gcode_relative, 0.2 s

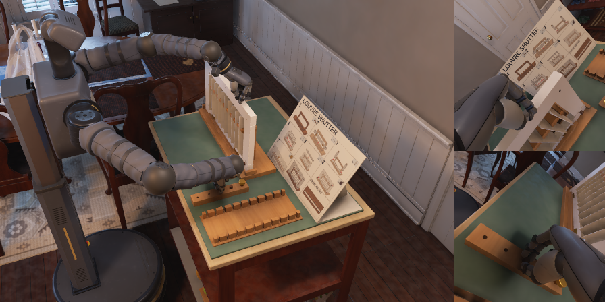R 479 -320 48, 0 0 -100, 4 100 0, 6, tips 16 37 123, 23 58 125, 6 58 124, -10 40 63, -21 39 57. L 629 -174 318, 1 -1 -100, -91 40 -2, 0, tips 9 -43 123, 19 -45 124, 6 -44 67, -10 -41 59, -22 -40 54. Base. Camera 47 -1435 1191, 30 72 -63, 92 -39 -1

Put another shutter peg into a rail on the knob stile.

T1 G91 G1 X0.0 Y0.0 Z0.0 A0.0 B0.0 C0.0 S0.0
T1 M100 (ring) 0.1 -0.1 -1.7
T1 M100 (little) -0.4 0.1 -1.6
